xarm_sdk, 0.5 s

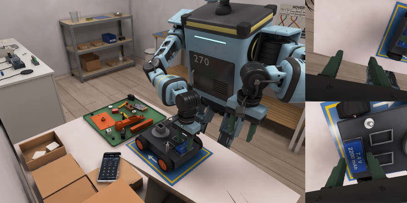R 412 140 902, 0 0 -100, 0 -100 0, 43. L 364 336 1052, 0 1 -100, 2 -100 -1, 55. Base. Camera 945 579 1517, -55 -66 -51, -76 65 -2
right.set_servo_cartesian([412.3, 139.7, 902.3, 179.9, -0.1, -0.2])
right.set_gripper_position(334)
left.set_servo_cartesian([363.6, 336.0, 1051.7, -179.7, -0.2, 0.9])
left.set_gripper_position(421)
base.move(0.0, 0.0, 0.0)

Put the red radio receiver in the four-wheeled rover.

right.set_servo_cartesian([415.0, 71.9, 938.2, 180.3, 0.1, 9.9])
right.set_gripper_position(435)
left.set_servo_cartesian([363.7, 336.0, 1051.6, -179.7, -0.2, 0.9])
base.move(-0.1, 0.1, 0.0)
